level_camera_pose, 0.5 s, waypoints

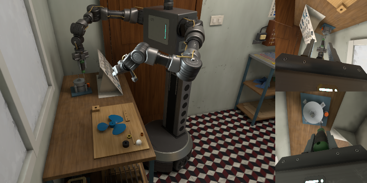R -429 617 1388, 0 100 0, 76 0 65, 33. L -126 516 1069, -45 62 64, -82 0 -57, 40. Base. Camera 842, -1 52 86, 100 2 0
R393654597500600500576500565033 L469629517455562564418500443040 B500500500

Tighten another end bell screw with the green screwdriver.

R392655597500600500596500529020 L468629517455562565418500443040
